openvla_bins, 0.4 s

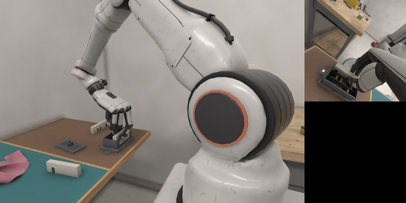R -139 133 742, 2 98 21, 94 5 -33, 12, tips 22 48 176, 34 82 178, 9 81 179, -14 61 79, -31 59 72. Base. Camera 1190, 0 -97 -23

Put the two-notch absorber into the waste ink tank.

128 127 128 128 128 128 21 127 117 131 129 134 130 129 135 131 128 128 128 128 128 128 128 128 128
